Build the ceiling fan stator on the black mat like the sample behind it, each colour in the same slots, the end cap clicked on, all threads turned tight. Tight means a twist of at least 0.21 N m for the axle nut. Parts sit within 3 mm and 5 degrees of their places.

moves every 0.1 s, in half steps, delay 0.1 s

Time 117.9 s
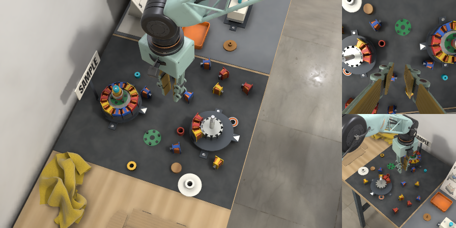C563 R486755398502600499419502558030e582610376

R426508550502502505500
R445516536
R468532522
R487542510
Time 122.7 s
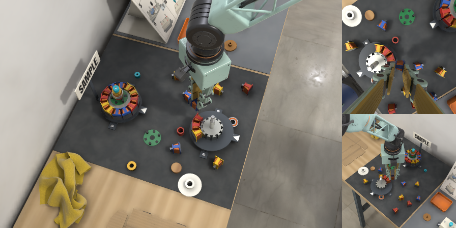C563 R511754388497600501453498588021e597588369

R514502493
R503502499
R499500502498500499500
hold
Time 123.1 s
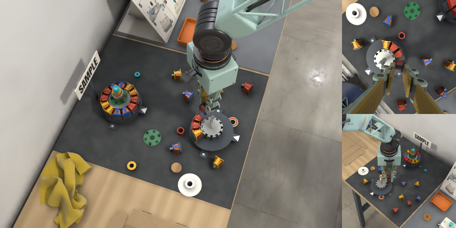C563 R515754385500600501457500590021e597587368

hold
R498506499
R498512499
R498520499
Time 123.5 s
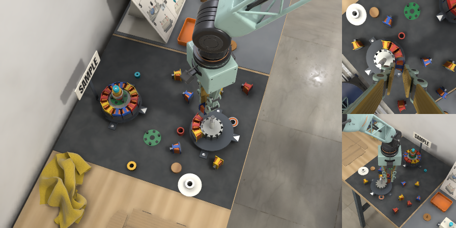C563 R515754385500600500457500590021e597587368

R500522500
R500524500
R500526500
R500526500
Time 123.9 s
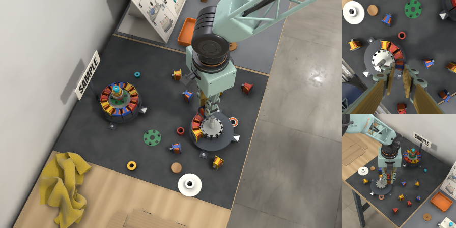C563 R515759385500600500457500590021e595590369

R500522500
R500516500
R500512500
R500508500
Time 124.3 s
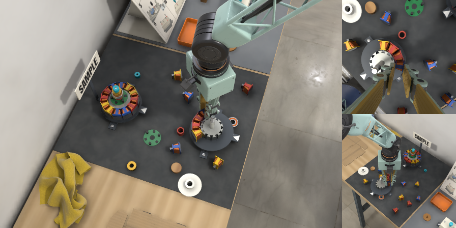C563 R515764385500600500457500590021e593592369

R500504500
R500502500
hold
hold
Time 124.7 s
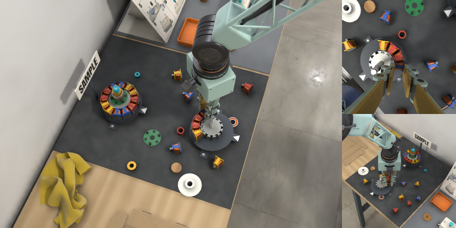C563 R515765385500600500457500590021e592593369

R500502500500500500510
R500502500500500500508
hold
hold
hold
